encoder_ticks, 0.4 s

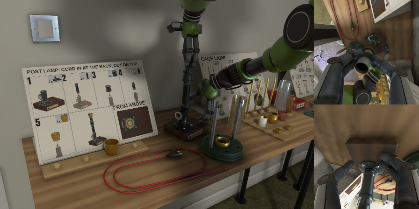R joints 17 20 44 68 -45 110, 612 -242 62, 11 41 -90, -94 -25 -23, 60, tips 0 -39 145, 12 38 147, -12 38 147. L joints -39 43 52 -10 -69 -160, 595 -178 283, -20 7 -98, 92 -33 -21, 21, tips 0 20 145, 12 -17 146, -12 -18 147. Torso joints 842. Base. Camera -97 335 451, 81 -46 -36, -48 -88 5
2237,2281,2545,2826,1539,3303,60,0,-39,145,12,38,147,-12,38,147,1609,2541,2640,1938,1263,232,21,0,20,145,12,-17,146,-12,-18,147,842,0,0,2048

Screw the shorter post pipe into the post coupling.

2241,2283,2519,2858,1540,3261,71,0,-39,146,12,60,147,-12,38,147,1596,2587,2555,1732,1062,908,37,0,27,145,12,-25,146,-12,-27,146,841,0,0,2048
